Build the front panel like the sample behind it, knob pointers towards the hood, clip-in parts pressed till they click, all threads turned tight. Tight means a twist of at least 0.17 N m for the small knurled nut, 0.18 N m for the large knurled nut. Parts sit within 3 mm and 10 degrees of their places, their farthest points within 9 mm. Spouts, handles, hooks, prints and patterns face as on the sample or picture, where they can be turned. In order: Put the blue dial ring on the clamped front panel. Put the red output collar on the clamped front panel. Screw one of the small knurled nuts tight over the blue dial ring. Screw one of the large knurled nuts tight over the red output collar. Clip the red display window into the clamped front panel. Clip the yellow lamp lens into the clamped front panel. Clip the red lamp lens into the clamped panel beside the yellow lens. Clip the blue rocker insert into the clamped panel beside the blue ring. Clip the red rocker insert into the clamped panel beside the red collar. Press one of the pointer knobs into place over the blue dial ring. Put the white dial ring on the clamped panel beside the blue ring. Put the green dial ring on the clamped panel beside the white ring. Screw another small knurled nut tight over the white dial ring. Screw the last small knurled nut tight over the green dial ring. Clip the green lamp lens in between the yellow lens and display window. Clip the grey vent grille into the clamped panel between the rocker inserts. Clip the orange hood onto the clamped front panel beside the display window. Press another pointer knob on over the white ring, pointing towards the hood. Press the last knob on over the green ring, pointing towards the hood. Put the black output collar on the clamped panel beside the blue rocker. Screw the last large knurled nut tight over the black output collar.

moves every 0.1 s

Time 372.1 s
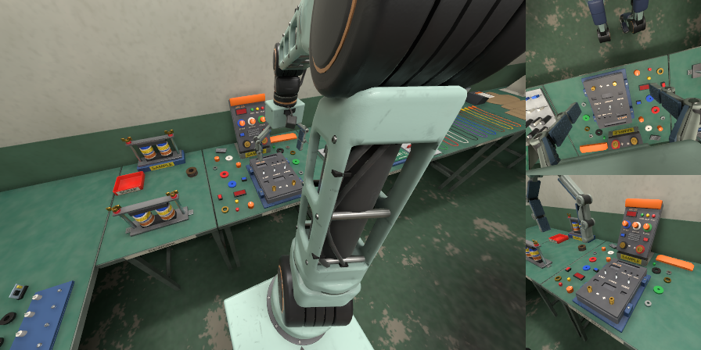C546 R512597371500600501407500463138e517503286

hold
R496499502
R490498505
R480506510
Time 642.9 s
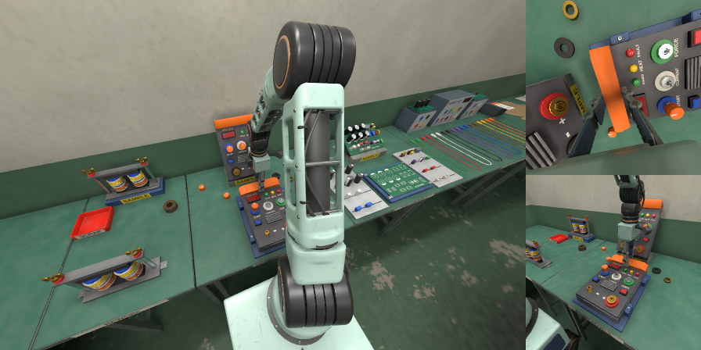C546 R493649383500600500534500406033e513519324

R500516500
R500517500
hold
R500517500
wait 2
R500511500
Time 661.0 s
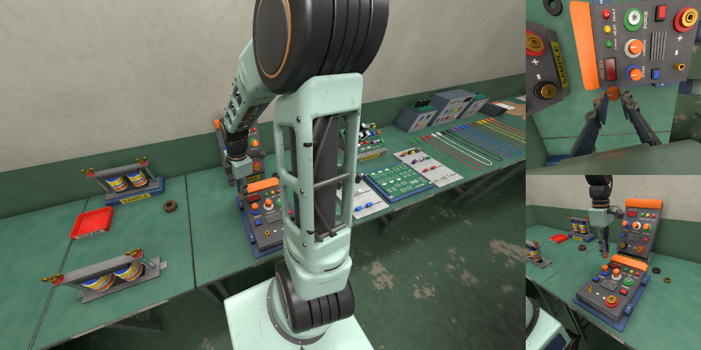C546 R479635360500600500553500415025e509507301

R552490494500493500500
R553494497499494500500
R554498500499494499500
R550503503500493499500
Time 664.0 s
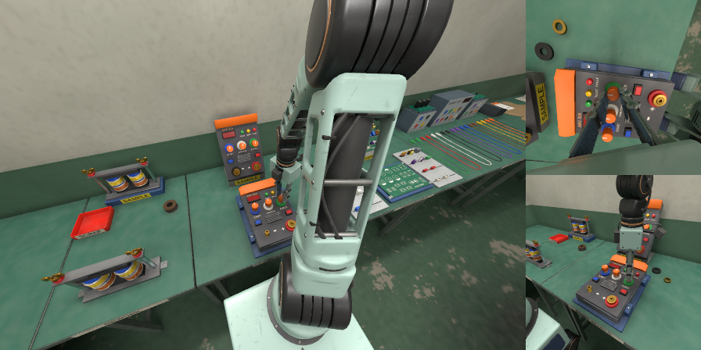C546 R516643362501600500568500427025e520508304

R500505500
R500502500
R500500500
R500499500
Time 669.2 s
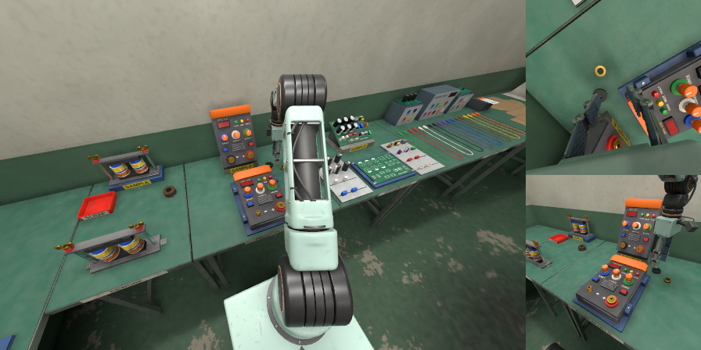C546 R512644425500600498505498400059e516539343

R482529535501513500500
R482527525502511500500
R488521514502507500500
R493514505501503500500
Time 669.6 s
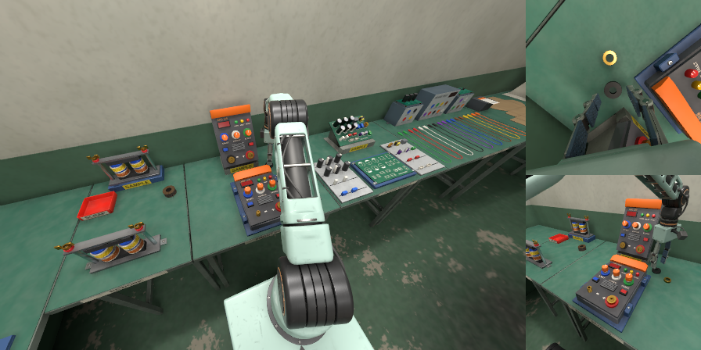C546 R506655434500600499491499400059e512556352

R497507501
hold
R500500500
hold
hold
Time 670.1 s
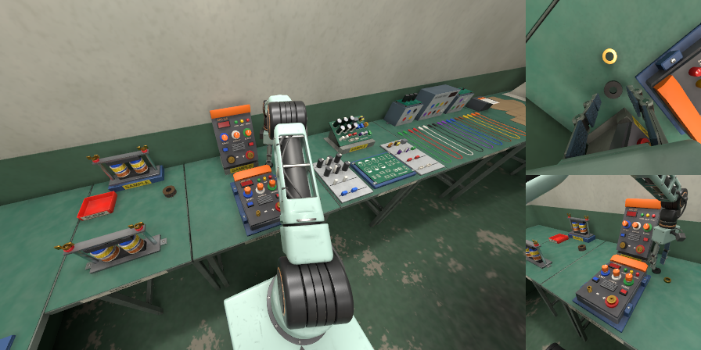C546 R506656435500600500490500400059e511557353

hold
hold
R500500501
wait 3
R500504500
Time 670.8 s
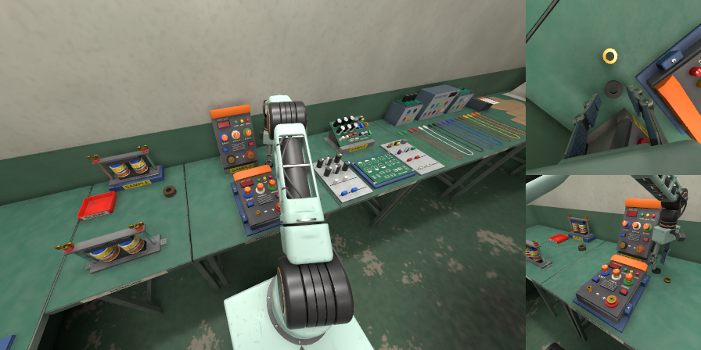C546 R506656435500600500490500400059e511557353

R500509500
R500515500
R500516500
R500513500
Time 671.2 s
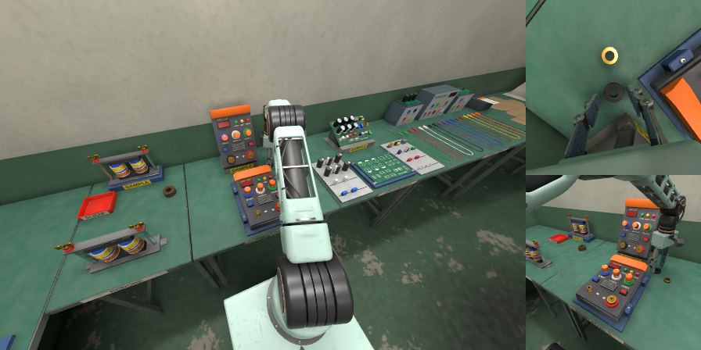C546 R506662435500600500490500400059e511560354

R500509500
hold
hold
hold
hold
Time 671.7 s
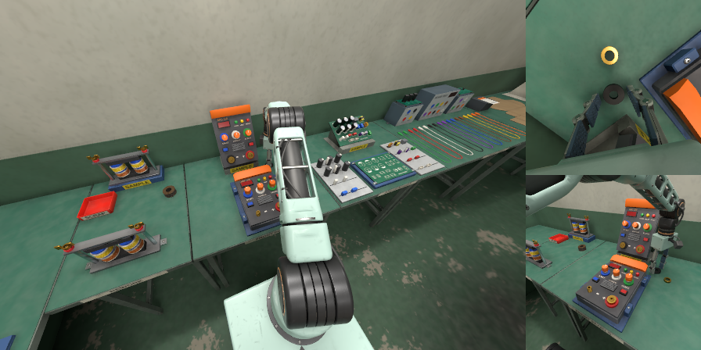C546 R506663435500600500490500400059e511561354

R500500500500500500470
hold
hold
hold
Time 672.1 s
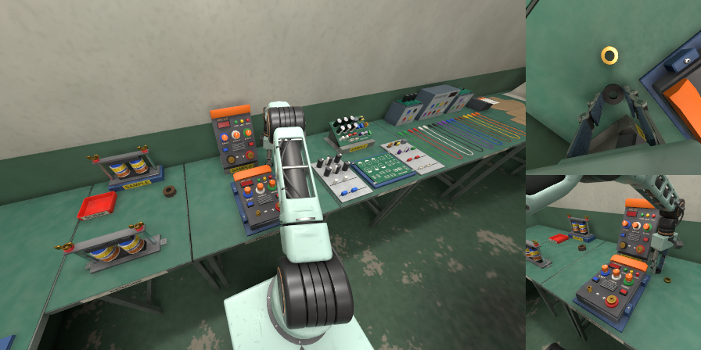C546 R506663435500600500490500400045e511561354

hold
hold
R500499500
R499492500500501500500
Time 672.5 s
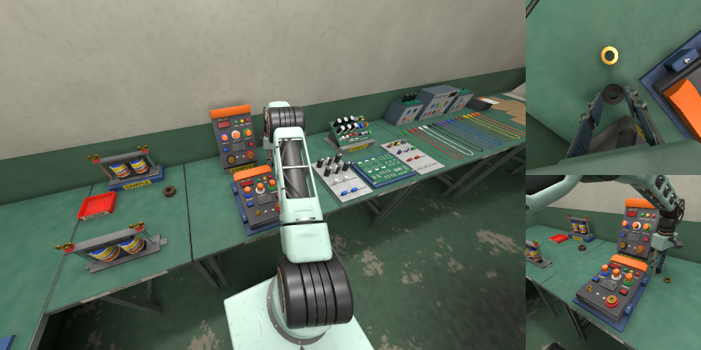C546 R506663435500600500490500400044e511561354

R499482498500503500500
R499467494500506500500
R499456489500509500500
R497452479500511500500
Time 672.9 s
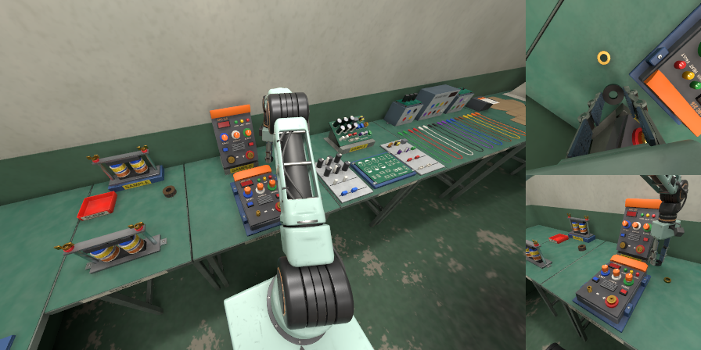C546 R505647431500600501480501402044e511551350

R495457469499512500500
R493464460499513500500
R493471454499513500500
R492480450499512500500
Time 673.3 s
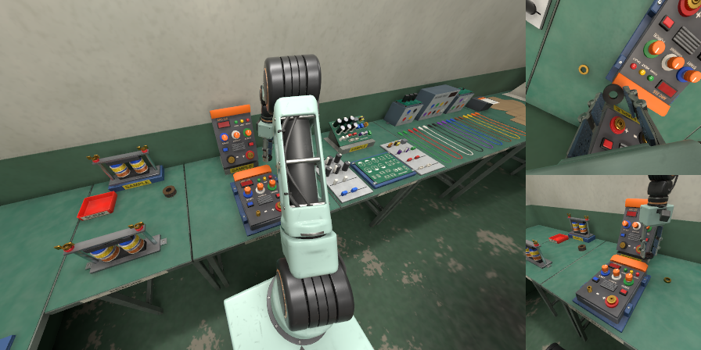C546 R502633413500600501461501408044e509530335

R492485448499512499500
R492490446498512499500e492470461
R492494446498512500500
R491499445499513500500
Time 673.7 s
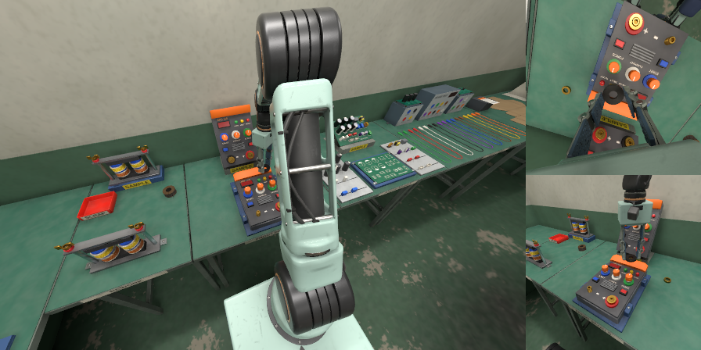C546 R498629389500600501444500417044e506515317

R492502445499513500500
R492505446499512500500
R492507447499512499500
R492510447499512499500
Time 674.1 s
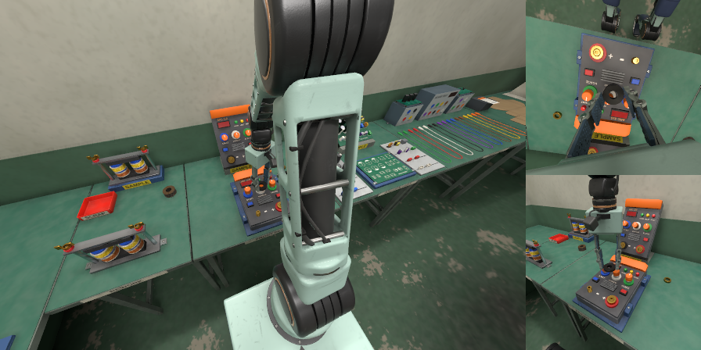C546 R494632365500600501429501429044e507507300

R492513448499512500500
R494517456499511500500
R495519465499509500500
R497517480499505500500
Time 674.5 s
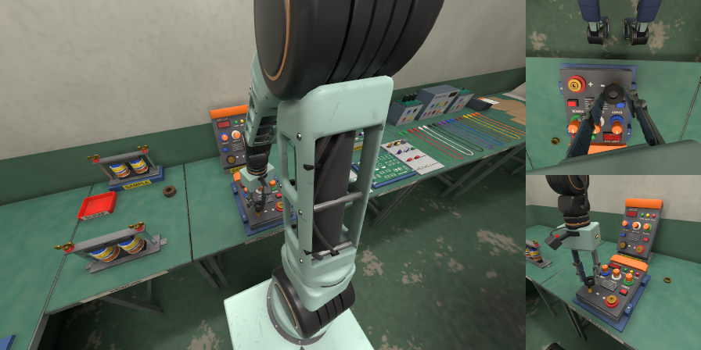C546 R492639348500600500420500441044e508504292

R499513491499503500500
R500507497
hold
hold
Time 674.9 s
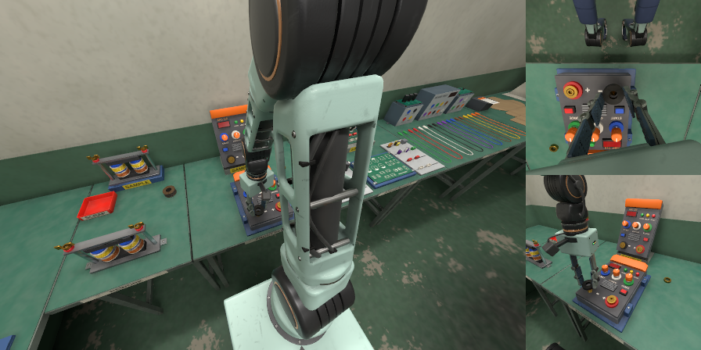C546 R492642346500600500419500442044e507505293

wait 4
R499502501
R499505501
R499507500
R500509500
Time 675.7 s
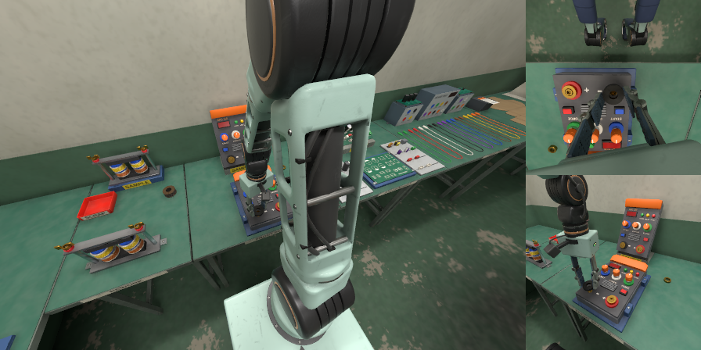C546 R491644347500600500419500442044e506505295

R500510500
R500510500
R500510500
R500509500
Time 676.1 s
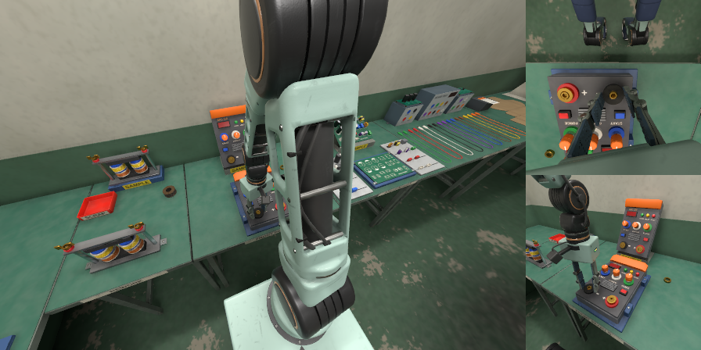C546 R491648347500600500419500442044e504507299

R500506500
hold
hold
R500500500500500500510
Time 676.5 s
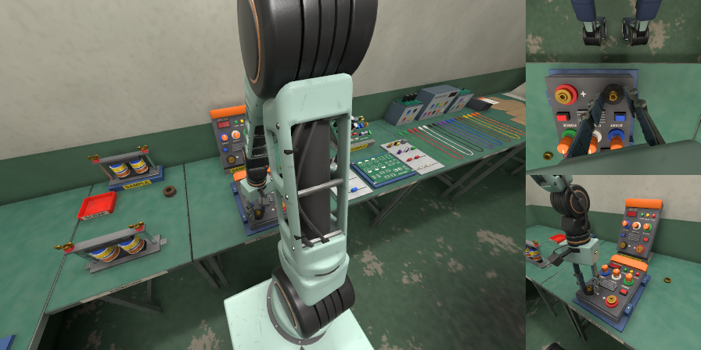C546 R491650347500600499419500442044e504507300

hold
hold
hold
hold
hold
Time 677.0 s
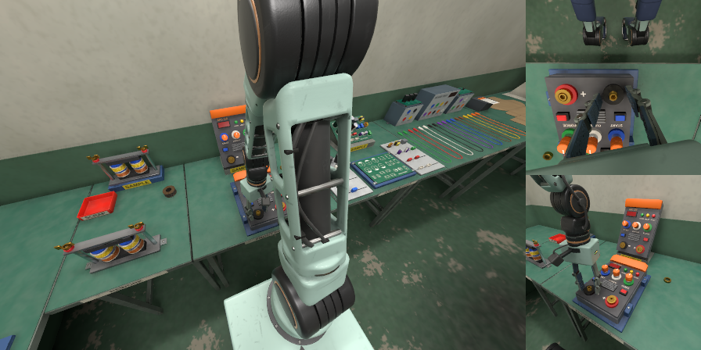C546 R491650347500600500419500442054e504507300

R500492501501499500500
R502483505500496500500
R506477515500490500500
R510476526500485500500
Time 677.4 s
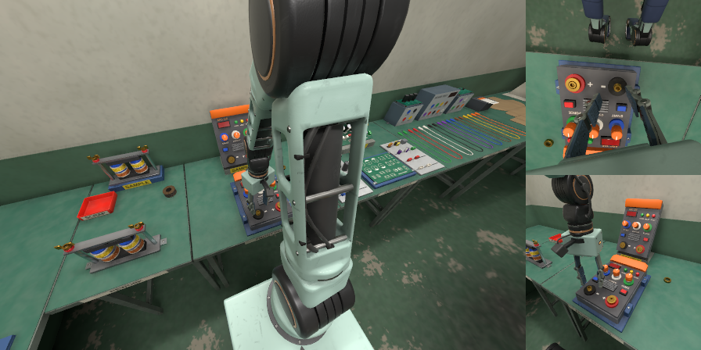C546 R493642351500600500425500433054e506506296

R513480534500483500500
R515485539500482500491
R516491541500481500500
R516494542500481500500
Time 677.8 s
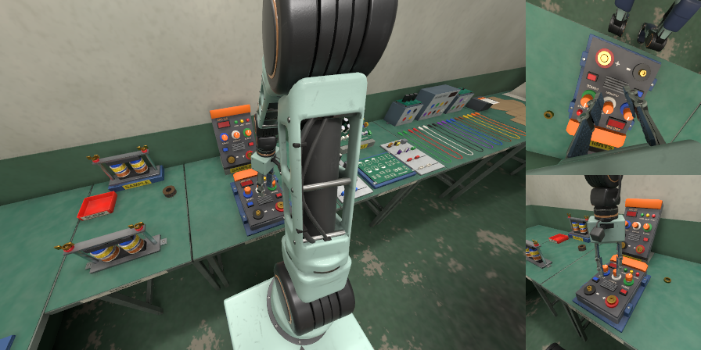C546 R499636366500600500444500417046e509508302

R516496542500482500500
R516498542500482500500
R517500542501482501500
R517501542501482501500
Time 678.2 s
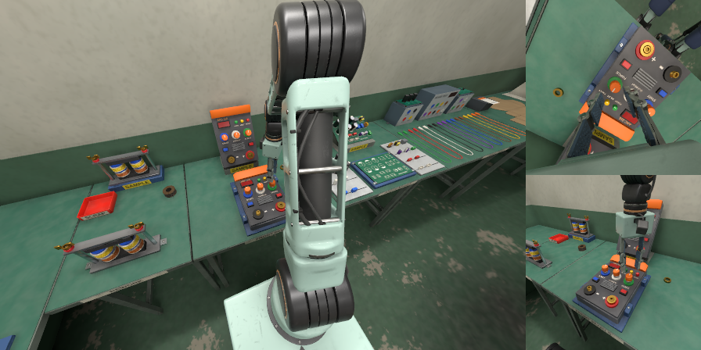C546 R508635387500600499472499404045e511513315

R517502542501481500500
R516505541501482500500
R515507541501482500500
R516508542501482500500
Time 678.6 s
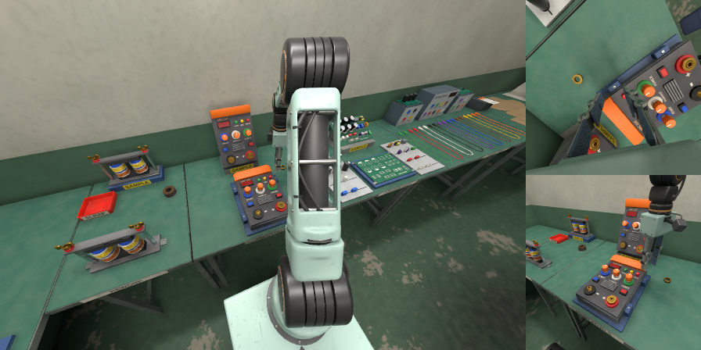C546 R515637406500600499501499400045e515523328

R516511541501482500500
R516514539501482500500
R515518538501482501500
R514522535501482501500
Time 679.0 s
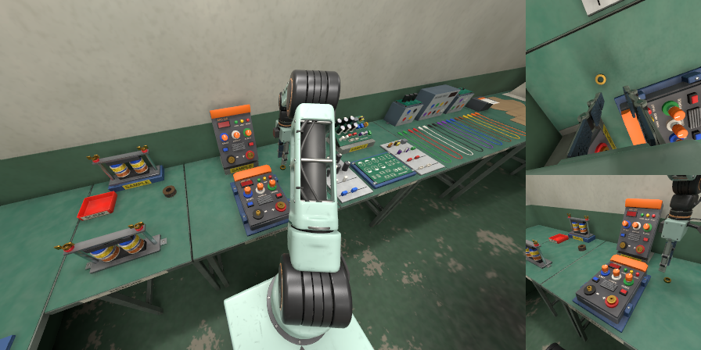C546 R522644423500600499528499404045e521537342

R511528528501483500500e506534522
R507530519502485500500e503528517
R503524510501490500500
R502514504501496500500
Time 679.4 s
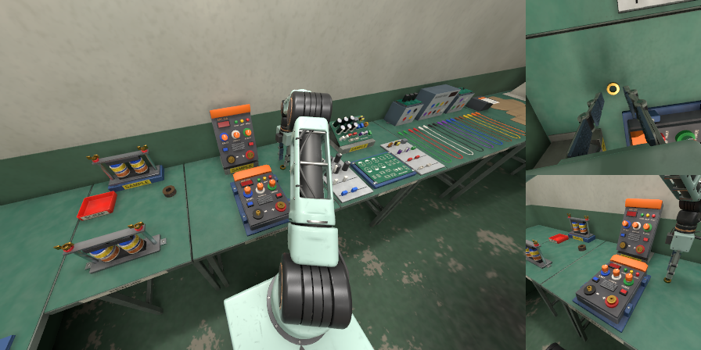C546 R524654430500600499546499411045e523550350

R500507501
R500502500
hold
hold
hold
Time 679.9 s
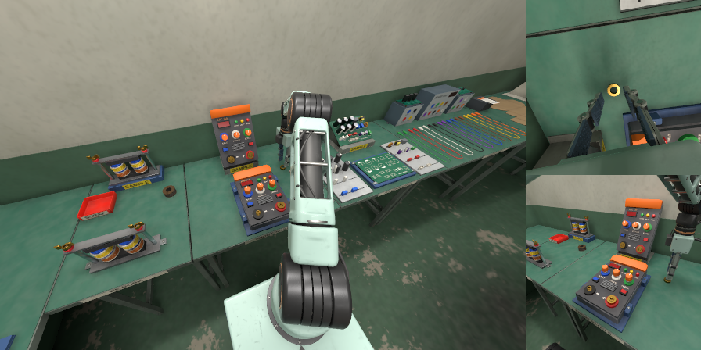C546 R525655430500600500546500411045e523551350

R500504500
R500509500
R500514499500499500500
R499516499
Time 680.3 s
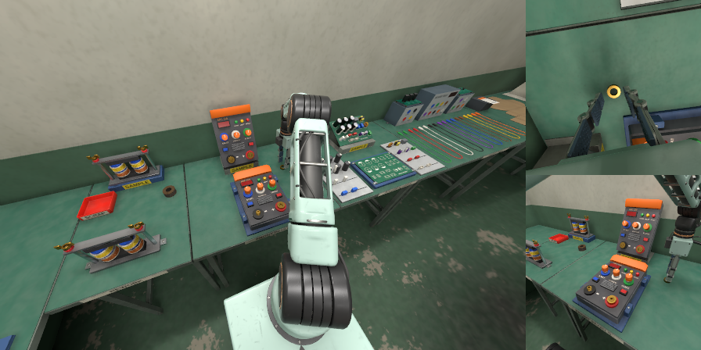C546 R525659430500600500547500412045e524552351

R499514499
R500509500
R500504500
hold
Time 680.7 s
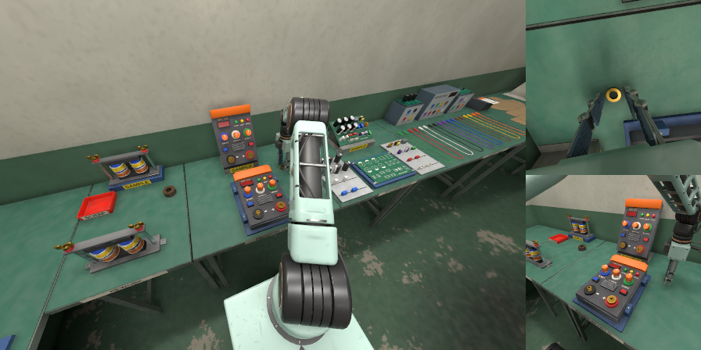C546 R525663430500600500547500412045e524554352

R500500500
hold
R500500500500500500470
hold
hold
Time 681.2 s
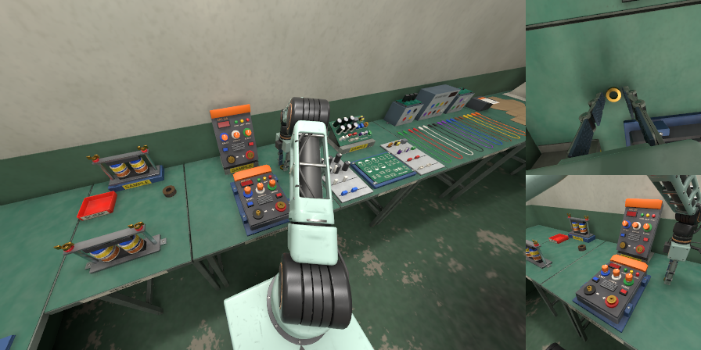C546 R525663430500600500547500412041e524554352

hold
hold
hold
R500499500
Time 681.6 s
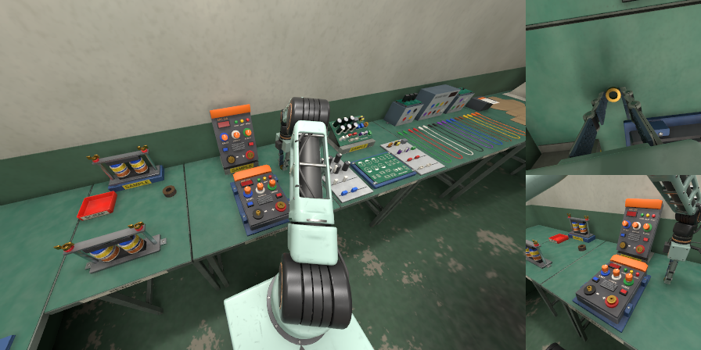C546 R524663430500600500547500412030e524554352

R500492499500499500500
R499482497500497500500
R496471490500491500500
R493465483500485500500
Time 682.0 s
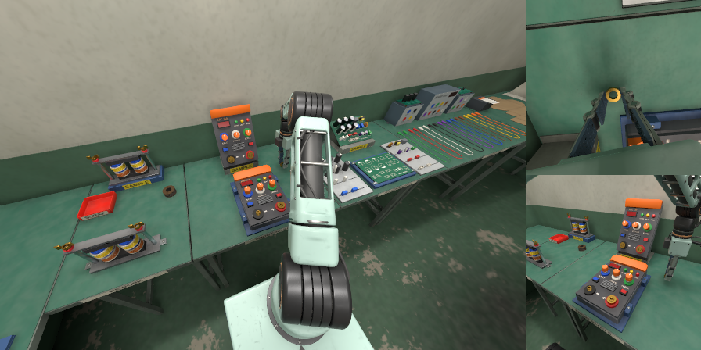C546 R524656428500600500553500415030e524548349

R490466474500481500500
R487472468499481500500
R486477464499482500500
R485480462499481500500
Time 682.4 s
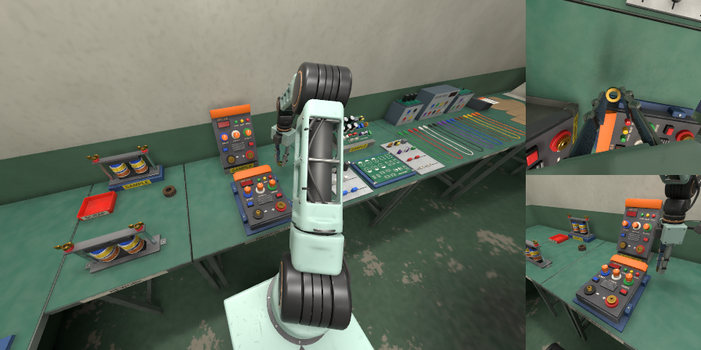C546 R518643414500600501574500433030e524532337

R485482460499481500500
R484485460499481500500
R484488460499482501500
R484489459499482501500
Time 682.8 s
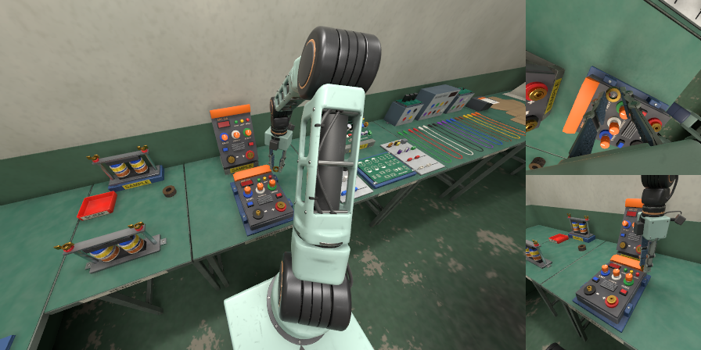C546 R511637396500600501591500458030e523519323

R485490459499482500500
R484492459499481500500
R483494458499481500500
R484495458499481500500
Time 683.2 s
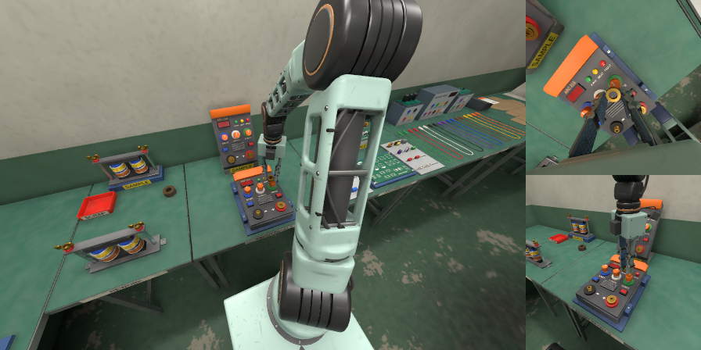C546 R504633378500600501599500485030e521511310

R484497458499481500500
R484500457499482501500
R483503458499482501500
R484507459499481500500
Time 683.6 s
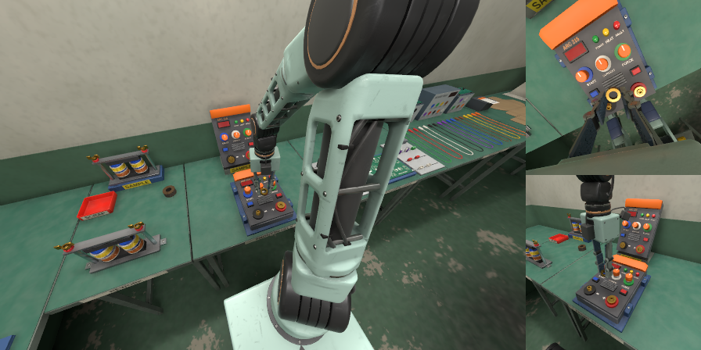C546 R497633359500600501599500514030e519505297

R486513465499482500500
R489518472499485501500e502499500
R493518484500490501500e505502508
R497514493500495501500
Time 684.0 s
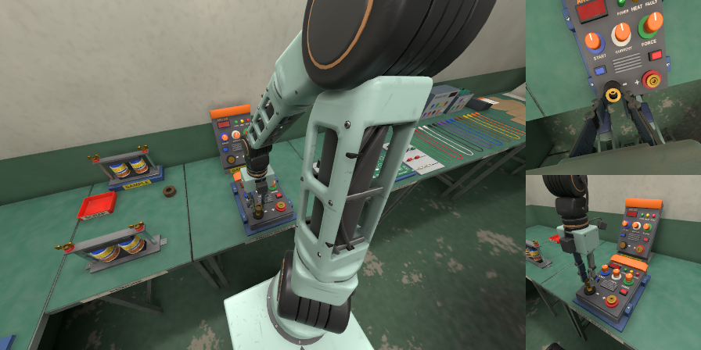C546 R492641347500600500593500536030e519505295

R499507498
hold
hold
hold
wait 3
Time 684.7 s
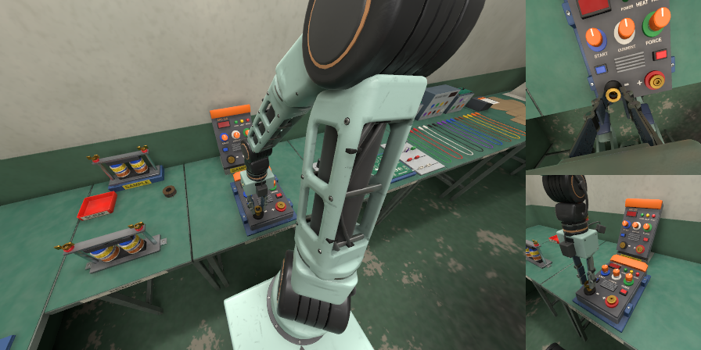C546 R492642346500600500593500537030e519505297

R500502500
R501505500
R501507500
R500507500
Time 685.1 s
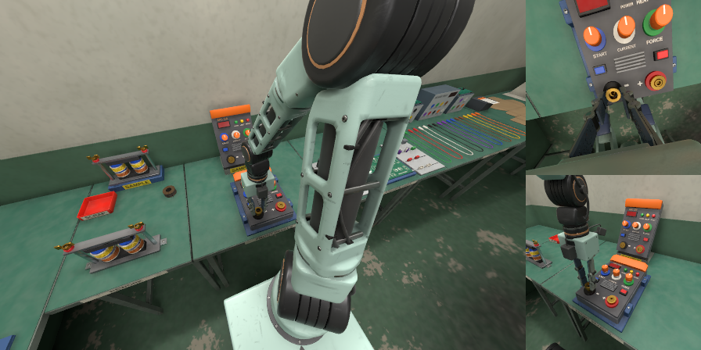C546 R492645347500600500593500537030e519506299

R500506500
R500505500
R500503500
R500501500
hold
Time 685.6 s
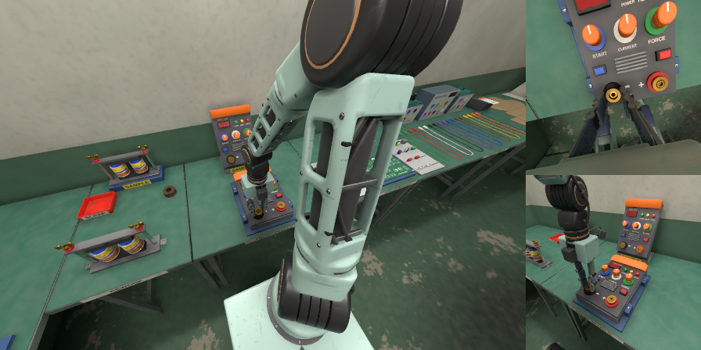C546 R492646347500600500593500537030e519507301

hold
R500501500500517499500
R500501500500536499500
R500501500500547499500
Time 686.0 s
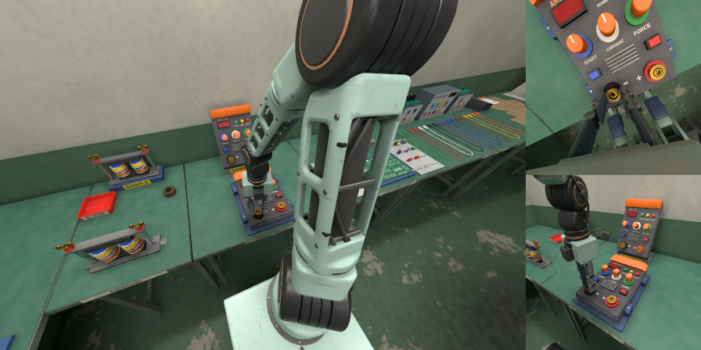C546 R492646347500600500599500512030e518506300

R501501500500553499500
R501501500499555499500
R501501500499555499500
R501501500499555499500
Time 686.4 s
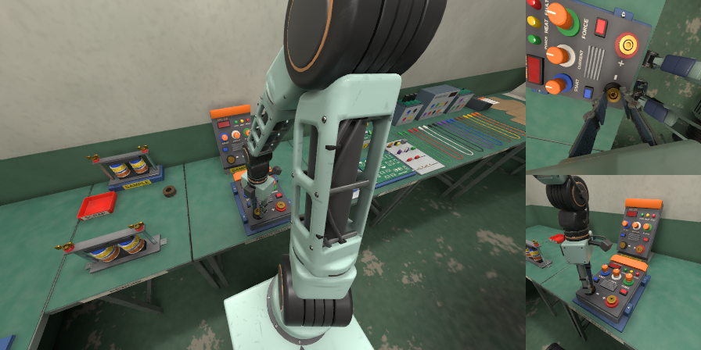C546 R492646347499600500570501429030e515506299

R501501500499555498500
R501501500499555498500
R501501500499555499500
R501501500499555499500
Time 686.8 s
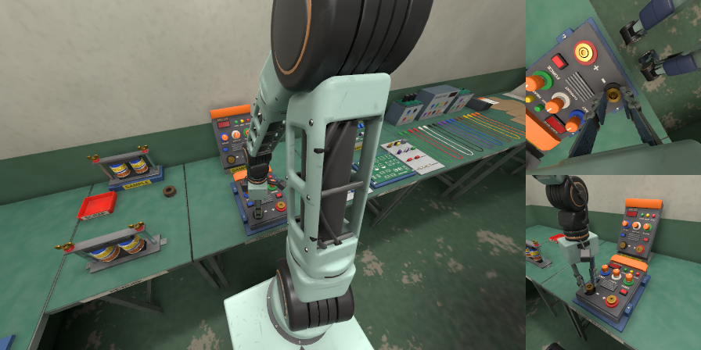C546 R492646347499600500494500400030e512506298

R501501500499554499500
R501501500499555499500
R501501500500554499500
R501501500500555499500
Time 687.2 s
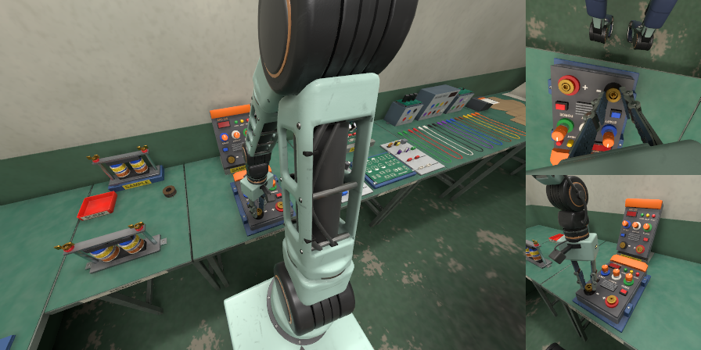C546 R492646347500600500422500437030e509506297

R501501500500555499500
R501501500500555499500
R501501500500555499500
R501501500500554499500
